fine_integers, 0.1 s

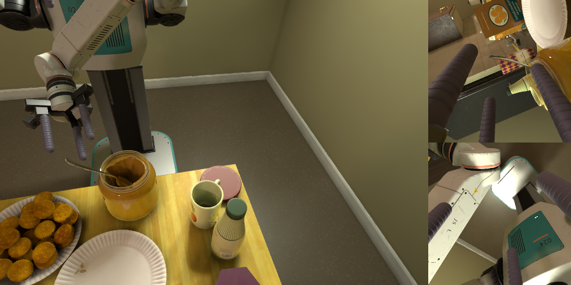R 348 -85 412, 0 0 -100, 0 -100 0, 116. L 639 -41 202, 96 19 -21, -22 8 -97, 76. Camera 1071 124 649, -64 23 -73, 25 97 8
34764,-8503,41181,-31409,6,39,11600,63932,-4068,20205,-13711,12710,-8904,7609

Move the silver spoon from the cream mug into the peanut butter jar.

34621,-8540,41240,-31403,7,9,11600,61712,-4598,22344,-13664,12697,-8936,8397
